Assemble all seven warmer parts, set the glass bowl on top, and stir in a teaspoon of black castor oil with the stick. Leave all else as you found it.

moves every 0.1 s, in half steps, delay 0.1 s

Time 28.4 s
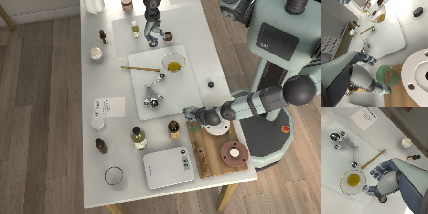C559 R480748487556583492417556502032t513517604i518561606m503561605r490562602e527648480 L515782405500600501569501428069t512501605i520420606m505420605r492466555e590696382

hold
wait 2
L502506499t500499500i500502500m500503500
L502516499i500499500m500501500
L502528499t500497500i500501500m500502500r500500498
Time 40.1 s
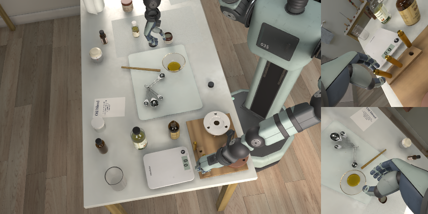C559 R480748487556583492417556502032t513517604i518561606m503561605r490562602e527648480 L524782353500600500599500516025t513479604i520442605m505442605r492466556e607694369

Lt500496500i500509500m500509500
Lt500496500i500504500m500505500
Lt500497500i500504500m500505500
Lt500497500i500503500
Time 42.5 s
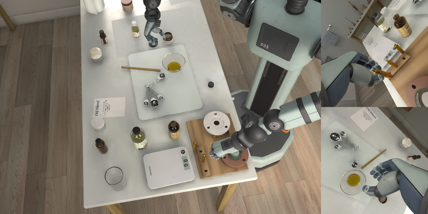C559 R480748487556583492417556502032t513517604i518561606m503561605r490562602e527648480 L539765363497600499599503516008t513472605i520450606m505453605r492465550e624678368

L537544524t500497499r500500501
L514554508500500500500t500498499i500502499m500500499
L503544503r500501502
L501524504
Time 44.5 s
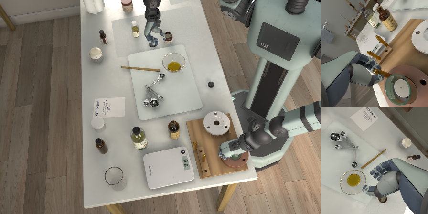C559 R480748487556583492417556502032t513517604i518561606m503561605r490562602e526648480 L544780366498600502599502515007t513472604i520451605m505455605r492465551e623686365

L503504501
Lt501496499i499504499m500499500
L502498499
hold
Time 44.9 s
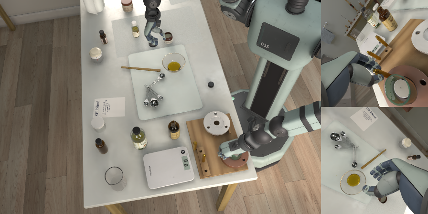C559 R480748487556583492417556502032t513517604i518561606m503561605r490562602e526648480 L544780366498600502599502515007t513472604i520450605m505454605r492465551e623686365

L503500501r500501500
hold
hold
hold
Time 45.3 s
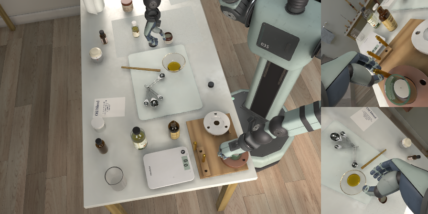C559 R480748487556583492417556502032t513517604i518561606m503561605r490562602e526648480 L544780366498600502599502515007t513472604i520450606m505454605r492466551e623686365

Lt501497499i500503499
Lt500499500i500501500
Lt500501500i500499500
Lm500499500
Lt500501500m500498500
Lt500501500i500499500
Lt500503500i500497500m500497500
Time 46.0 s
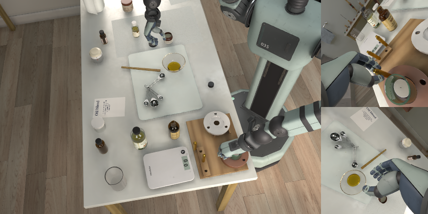C559 R480748487556583492417556502032t513517604i518561606m503561605r490562602e526648480 L544780366498600502599502515011t512474605i520449606m505452605r492466551e623686365

Lt500506500i500494500m500493500r500500501
Lt500506500i500493500m500490501r500500503
hold
Lr500500503
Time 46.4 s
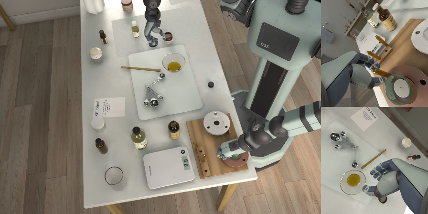C559 R480748487556583492417556502032t513517604i518561606m503561605r490562602e526648480 L544780366498600502599502515024t512480605i520442606m505443605r492466553e623686365

hold
L503498501
L503490501
L503478501
L497460499
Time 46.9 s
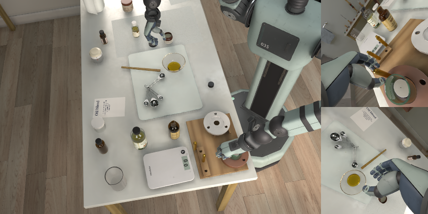C559 R480748487556583492417556502032t513517604i518561606m503561605r490562602e526648480 L544779366498600502599502515026t512480605i520441606m505442606r492466555e623685365

L487446499
L454456497497500499500
L418478493497500497500
L406498492
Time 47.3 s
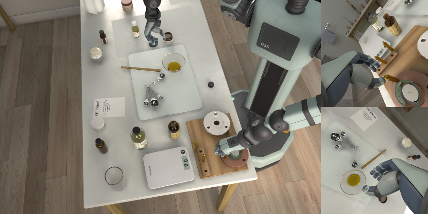C559 R480748487556583492417556502032t513517604i518561606m503561605r490562602e526648480 L537770366498600501599502516026t512480605i520441606m505442606r492466555e617681369

L417504492497502499500
L449510496
L480514499
L498510501500500500500
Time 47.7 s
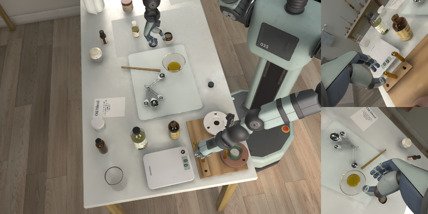C559 R479749487556583492417556502032t513517604i518561606m503561605r490562602e527648480 L522772364500600500599500515026t512480605i520441606m505442606r492466555e606686373

L502504499
L502500499
hold
hold
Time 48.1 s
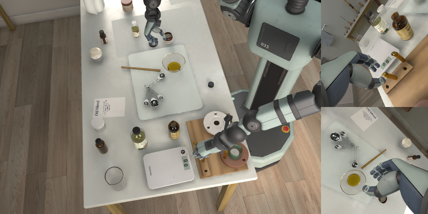C559 R480748487556583492417556502032t513517604i518561606m503561605r490562602e526648480 L522773364500600500599500515026t512480605i520441606m505442606r492466555e606686373

L505504502
L507514502
L504526500
L503534501
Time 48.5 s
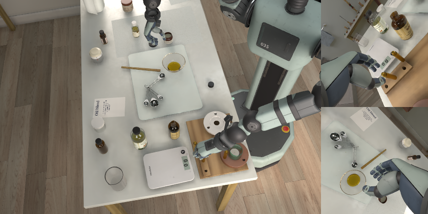C559 R480748487556583492417556502032t513517604i518561606m503561605r490562602e526648480 L522775364500600500599500515026t512480605i520441606m505442606r492466555e605688372

L503534501
L504526500
L504514500
hold
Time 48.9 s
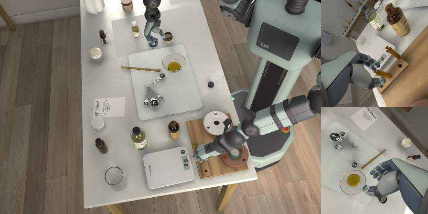C559 R480749487556583492417556502032t513517604i518561606m503561605r490562602e526648480 L522781364500600500599500515026t512480605i520441606m505442606r492466555e604691372

hold
L502498499
Lt500497500i500502500m500502500
Lt500494500i500506500m500505500
Lt500494500i500506500m500506500
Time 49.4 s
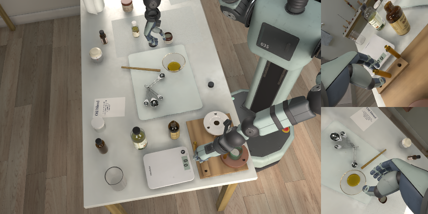C559 R480748487556583492417556502032t513517604i518561606m503561605r490562602e526648480 L522782364500600500599500515024t512479605i520442606m505443606r492466555e604692372

Lt500495500i500507500m500506500
Lt500495500i500506500m500506500
L503498501t500499499i500502499m500501499
Lt501494498i499504498m500503498
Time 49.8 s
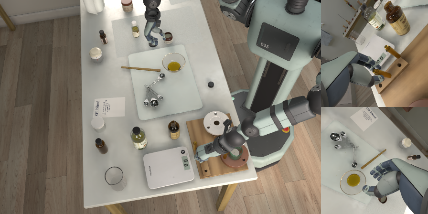C559 R480748487556583492417556502032t513517604i518561606m503561605r490562602e526648480 L522782364500600500599500515010t512473605i520450606m505450606r492466555e604692372

Lt501489497i499506498m500504498r500500498
Lt501494498i499504499m500503499
Lt501494499r500500498
Lt501493498i499505498m500503499r500500498
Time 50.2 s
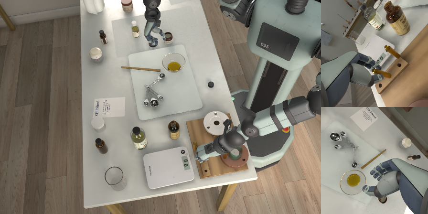C559 R480748487556583492417556502032t513517604i518561606m503561605r490562602e526648480 L522782364500600500599500515008t512471604i520450605m505452604r492466553e604692372

Lt501492498r500500498
Lr500500498
Lt501491498i499505499m500503499r500500498
L503492501r500500498
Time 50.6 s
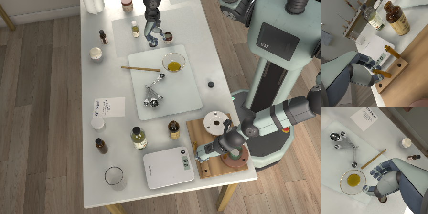C559 R480748487556583492417556502032t513517604i518561606m503561605r490562602e526648480 L522782364500600500599500515007t512471604i520451605m505452604r492466551e604692372

L503484501
L502472499t501493497r500499498
L502462499t501494498
L503444501t501495498e514472503
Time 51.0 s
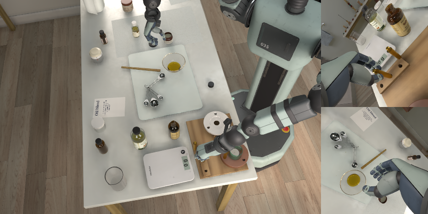C559 R480748487556583492417556502032t513517604i518561606m503561605r490562602e526648480 L522778364500600500599500515007t512471604i521450606m505452605r492465549e605688372

L504428500t501493498r500499499e519462505
L514416499t502491497m500504498e528452506
L530414499t502489497i498506498e538448504
L558438501501500502500
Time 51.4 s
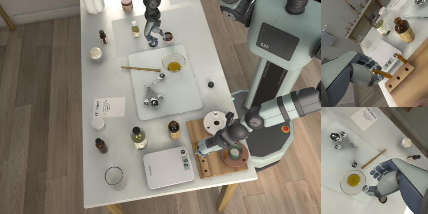C559 R480748487556583492417556502032t513517604i518561606m503561605r490562602e527648480 L524763364500600500599500515007t512471604i520451606m505452604r492464547e611679373

L588468500i499507498m500505498
L607490499499498503500
L611496499500500504500
L610502502t501492497i498505498m499504498r500500499
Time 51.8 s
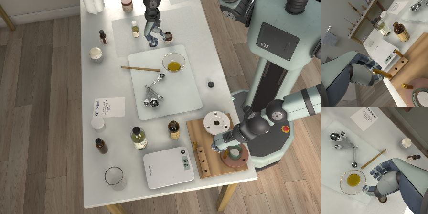C559 R480748487556583492417556502032t513517604i518561606m503561605r490562602e526648480 L542757364498600499599502516007t513471604i521451606m506452605r492464547e631672370

L606506502501500502500t501493498
L582530502t501494498i499504499m499503499
L552558501501500502500t501492498r500500501
L526572501t501491497i499506498e505548474
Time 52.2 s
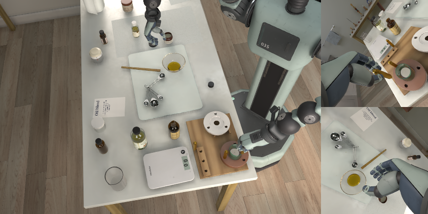C559 R480748487556583492417556502032t513517604i518561606m503561605r490562602e526648480 L561761364496600499599504515007t513471604i520451606m505453605r492464547e645675367

L509566501m500504499e489548477
L501548502t501492498
L501530502t501493498i499505498m500503498
L503516501
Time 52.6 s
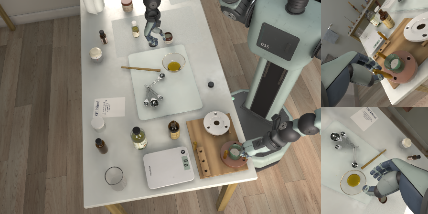C559 R480748487556583492417556502032t513517604i518561606m503561605r490562602e526648480 L562774364496600500599504515007t512471604i520451606m505453605r492464548e644683363

Lt501494499i499504499m500502499
Lt501492498
Li499505499m500503499
Lt501493498i499504499
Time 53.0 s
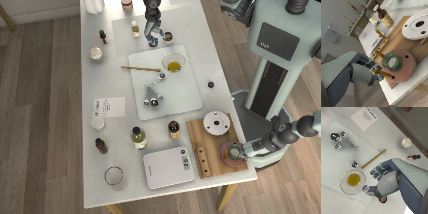C559 R480748487556583492417556502032t513517604i518561606m503561605r490562602e526648480 L563776364496600500599504515007t512471605i520451606m505453605r492464548e643683363

Lt501495499m500502499r500501501
Lt501496499i499503499r500501502
L501496504t501497499m500501499r500501502
Lt501497499i500502499m501500500r500501503
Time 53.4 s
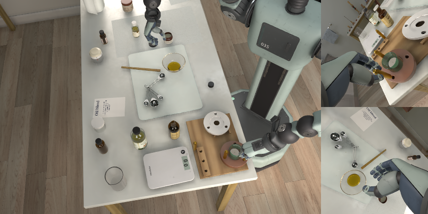C559 R480748487556583492417556502032t513517604i518561606m503561605r490562602e526648480 L563776364496600500599504515008t512472605i520451606m505453605r492465549e643683363

L501498502t500498499
Lt500496499i499503499r500500502
Lt500494499i499504499m500502499
Lt501492498i499505499m499503499r500500499
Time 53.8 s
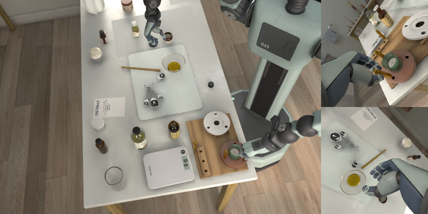C559 R480748487556583492417556502032t513517604i518561606m503561605r490562602e526648480 L562775364496600499599504515008t512472605i520451606m506452605r492466552e643683363

L501500502504500499500r500500498
L503504501505500496500t501495499i499503499m500502499
L503508501t501496499
L501508502502500499500t501497499m500501499r500500501
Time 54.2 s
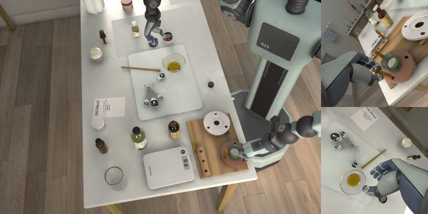C559 R480748487556583492417556502032t513517604i518561606m503561605r490562602e526648480 L563776364498600502599502515008t512472605i520451606m505452605r492465550e642683363

L501508502t501497499i499502499
L503510501t500498499r500500502
L503510501t500496499i500503499r500500502
L503508501t501493499i500504499r500500501
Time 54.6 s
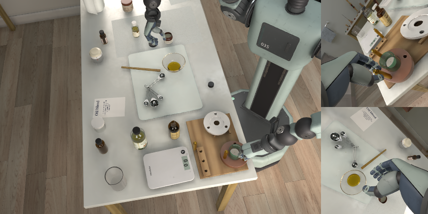C559 R480748487556583492417556502032t513517604i518561606m503561605r490562602e526648480 L563779364498600502599502515009t513472605i520450606m505452605r492465552e642685362

L501508502t501490497i499506498m500503499r500500499
L503506501r500500498
L502502499t501494498i499504499r500500498
L503502501m500502499r500500498
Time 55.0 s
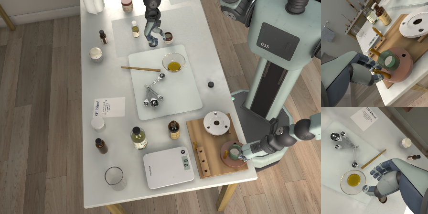C559 R480748487556583492417556502032t513517604i518561606m503561605r490562602e526648480 L563780364497600502599502515007t512471604i520451606m505452605r492465551e641686362

Lr500499498
Lt501495499r500499499
Lt500497499i499502499
Lt500499500i500501500m500501500r500501501
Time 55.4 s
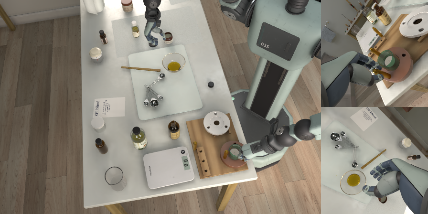C559 R480748487556583492417556502032t513517604i518561606m503561605r490562602e526648480 L562780364497600502599502515007t512471605i521451606m505453604r492465549e641686362

Lt500501500i500499500m500499500
Li500499500
Lt500501500i500499500m500498500
Lt500501500i500498500m500498500
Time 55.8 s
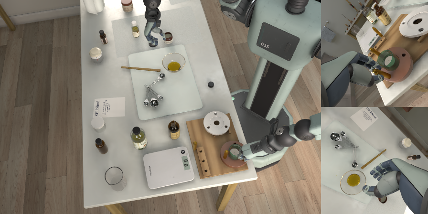C559 R480748487556583492417556502032t513517604i518561606m503561605r490562602e526648480 L563780364497600502599502515010t512473605i521449606m505451604r492466550e641686362

Lt500504500i500495500m500495500
Lt500507500i500492500m500492501r500500502
Lm500492501r500500504
Lr500500504
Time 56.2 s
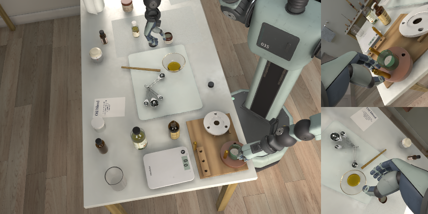C559 R480748487556583492417556502032t513517604i518561606m503561605r490562602e526648480 L563780364498600502599502515023t512479605i521442606m505444605r492466552e641686362

Li499499499r500500503
hold
Lt501500500r500500501
hold
L500496500
L500488500
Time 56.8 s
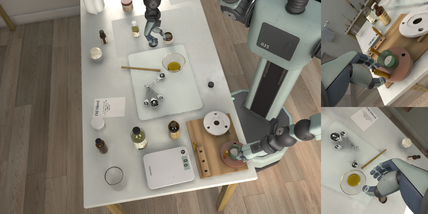C559 R480748487556583492417556502032t513517604i518561606m503561605r490562602e526648480 L563780364498600502599502515026t513480605i520441605m505442605r492466555e641686362

L501474502
L499454503
L483448507
L451464517499500498500
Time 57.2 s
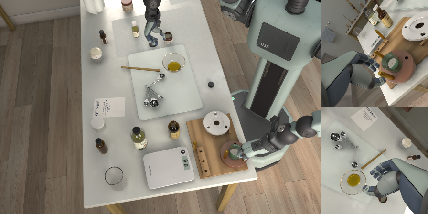C559 R480748487556583492417556502032t513517604i518561606m503561605r490562602e526648480 L561772364497600502599502515026t513480605i520441605m505442605r492466555e642681364

L421484524
L404496529499500498500
L398498529497500499500
L398498531
